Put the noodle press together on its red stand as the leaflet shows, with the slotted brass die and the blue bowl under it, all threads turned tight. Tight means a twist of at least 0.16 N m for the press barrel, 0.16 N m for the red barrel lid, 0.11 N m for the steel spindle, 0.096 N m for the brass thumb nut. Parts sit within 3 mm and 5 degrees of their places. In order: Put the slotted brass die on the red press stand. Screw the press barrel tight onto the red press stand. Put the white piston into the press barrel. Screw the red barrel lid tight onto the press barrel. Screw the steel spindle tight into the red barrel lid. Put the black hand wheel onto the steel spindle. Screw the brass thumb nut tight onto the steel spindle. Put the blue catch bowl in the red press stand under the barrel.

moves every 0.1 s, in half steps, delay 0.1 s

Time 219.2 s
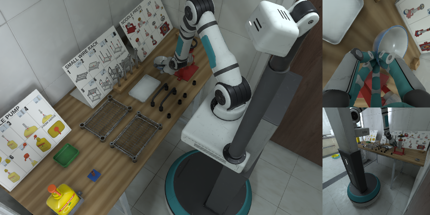C555 R510809547473579556575481564012t500486646i511498648m509512646r492510645l495498649e539665488

R545422457500486500500r503497498
R564442444500480500500i492500496
R577462434500474500500
R587474431500470500500
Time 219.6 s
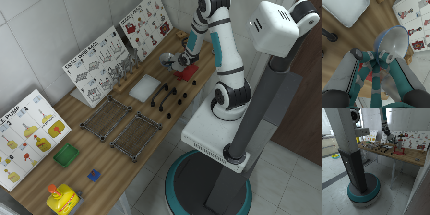C555 R521795536467579552566481572012t500486645i511498648m509512646r492510645l495498649e550649478

R593480436500468500500
R600486450500468500500
R607492463500470500500
R612502480500472500500
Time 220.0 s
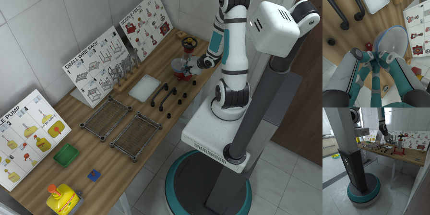C555 R541791524456579543548480586012t500486645i511498648m509511646r492510645l495498649e568643474

R612514495499474502500
R606532512499476502500i493500496
R601548525500476500500
R590560535500478497500
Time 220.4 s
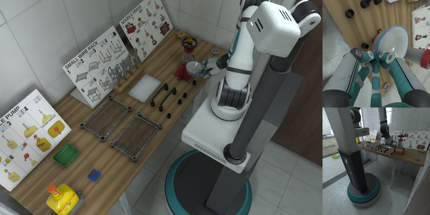C555 R564796524447578533531481593012t500486645i511498648m509511646r492510645l495498649e588646478

R580566541500480497500m495495497
R557566544500484500500
R532562544500490500500
R505550538
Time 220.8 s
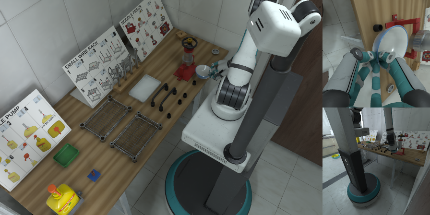C555 R579810533443578525517481597012t500486645i511498648m509511646r492510645l495498649e602662488

R489536530
R489518514501500498500
R496504505m495494496
hold
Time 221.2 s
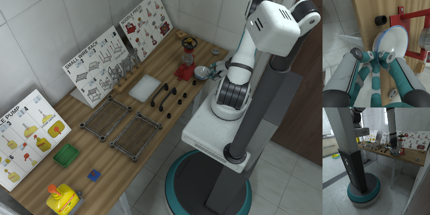C555 R578817538444579524516481597012t500486645i511498648m509511646r492510645l495498649e602671494

hold
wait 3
R497498497
hold
hold
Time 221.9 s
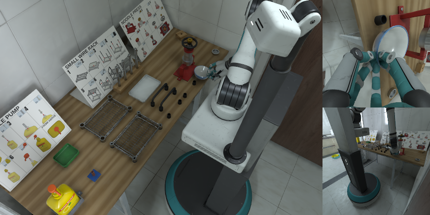C555 R578817538444579525516481597011t500486645i511498648m509511646r492510645l495498649e602671494

R500496497
hold
R492500504503500497500
R475502515505500491500
R460504524506500489500
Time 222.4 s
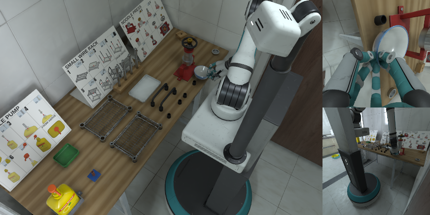C555 R578817539444579525516480597011t500486645i511498648m509511646r492510645l495498649e601670494

R453502529503500493500
R452502531
R451500532t500503499
R451500532
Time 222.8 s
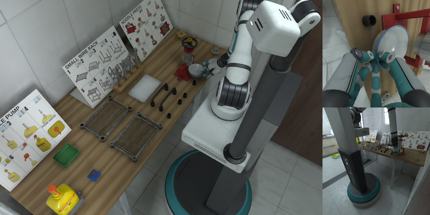C555 R568818545449582527514477596011t500486645i511498648m509511646r492510645l495498649e592670497

R451500532
R457502527
R469504519
R483504512
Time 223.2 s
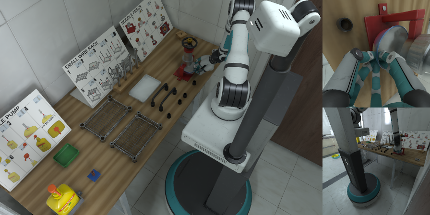C555 R558819552449582527514477596011t500486646i511498648m509511646r492510645l495498649e585672500

R492502504
hold
hold
hold
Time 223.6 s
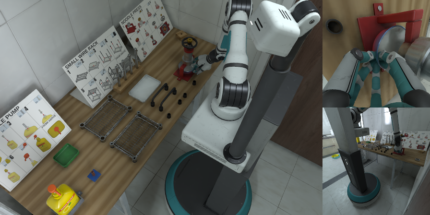C555 R555820554449582527514477596011t500486646i511498648m509511646r492510645l495498649e583674500

hold
Ri494500498m496496497r502498499l506503497
Rt500501499i498500499m499499499r501499499l502501499
Rt500499500i501500500m500501500r500501500l500500499
Rl499500498
